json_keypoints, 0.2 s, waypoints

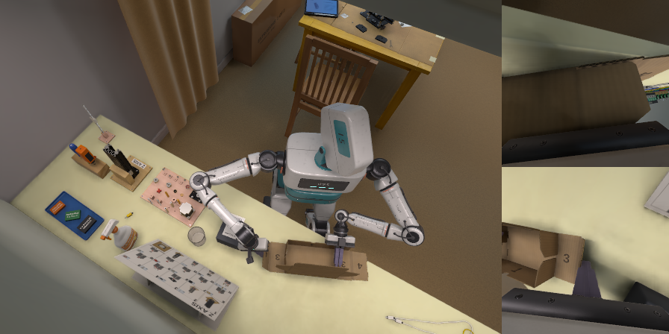R 395 -228 763, 7 34 -94, -2 -94 -34, 0. L 440 125 755, 90 -3 -43, 3 100 -1, 2. Base. Camera 699 -278 2233, -46 -3 -89, -8 100 1
{"right": {"points": [386.1, -268.9, 875.4, 394.9, -218.8, 766.2, 394.6, -237.6, 759.4]}, "left": {"points": [331.3, 128.6, 806.0, 440.1, 136.4, 754.8, 439.5, 114.3, 754.9]}, "base": [0.0, 0.0, 0.000]}

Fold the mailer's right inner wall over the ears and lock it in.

{"right": {"points": [362.0, -206.3, 925.9, 396.9, -145.1, 824.4, 395.9, -201.5, 807.2]}, "left": {"points": [332.4, 127.5, 799.2, 441.9, 135.0, 749.5, 441.4, 115.0, 749.5]}, "base": [-0.2, 0.0, 0.000]}
